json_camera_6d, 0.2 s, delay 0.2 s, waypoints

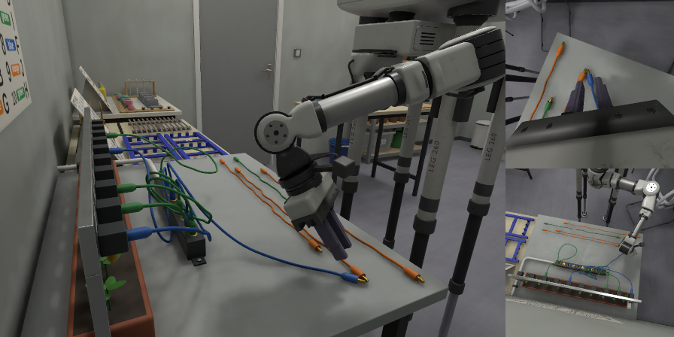R 149 132 547, 51 85 11, -45 38 -80, 21. Base. Camera 370, 3 -94 -33
{"arm": {"position": [0.149, 0.132, 0.547], "rotation": [0.728, -0.361, -0.583, -0.455, 0.382, -0.805], "gripper": 0.021}, "base": [0.000, 0.000, 0.000]}

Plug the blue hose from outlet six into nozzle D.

{"arm": {"position": [0.152, 0.148, 0.552], "rotation": [0.728, -0.361, -0.583, -0.455, 0.382, -0.804], "gripper": 0.021}, "base": [0.000, 0.000, 0.000]}
